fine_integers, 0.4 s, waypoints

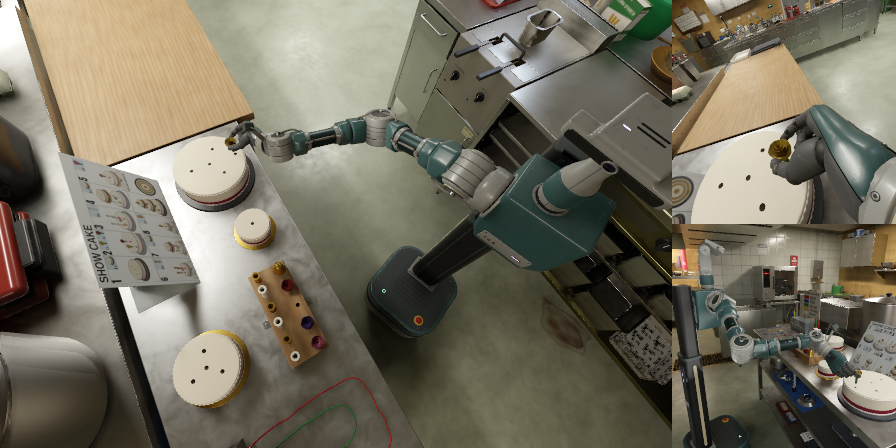R 304 -819 978, 57 -57 -59, -70 -71 0, 16, tips 15 25 124, 15 69 125, 7 44 67, -10 41 60, -21 40 54. Base. Camera 619 -181 1822, -35 -21 -91, -65 75 8
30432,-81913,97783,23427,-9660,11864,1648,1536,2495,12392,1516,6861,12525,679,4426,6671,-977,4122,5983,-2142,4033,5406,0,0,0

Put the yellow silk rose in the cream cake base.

30425,-81945,97482,23310,-9708,11879,149,1591,2907,12384,1516,6461,12425,678,4426,6787,-995,4153,6063,-2142,4033,5506,-2,-7,0
